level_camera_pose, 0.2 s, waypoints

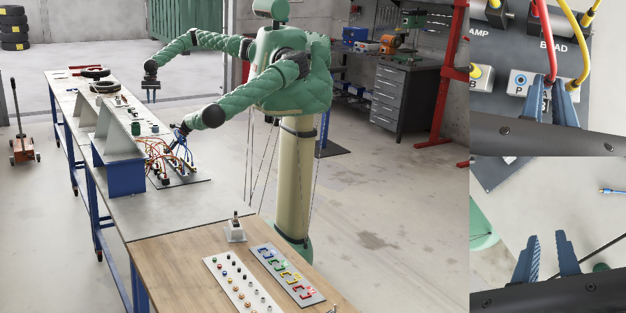R -482 771 2701, 2 94 -33, -100 0 -8, 21. L -354 982 2441, -60 76 -24, -38 -1 92, 12. Base. Camera 1866, 1 38 92, 100 -2 0
R380693925502594467400500492021 L411746860440576476462499592012 B500500500

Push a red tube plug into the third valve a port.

L411746860440576476462499592000
